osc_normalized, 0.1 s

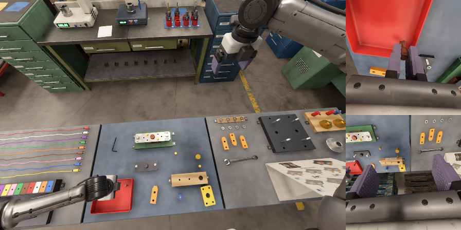R 536 -275 1377, 0 0 -100, 0 -100 0, 94. L 253 278 961, 0 0 -100, 99 -13 0, 13. Base. Camera 223 -12 1690, 45 -9 -89, -19 -98 0

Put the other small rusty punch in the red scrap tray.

[0.000, 0.000, 0.000, 0.000, 0.000, 0.000, -1.00, 0.000, -0.002, -0.055, 0.000, 0.000, 0.000, 1.00, 0.000, 0.000, 0.000]
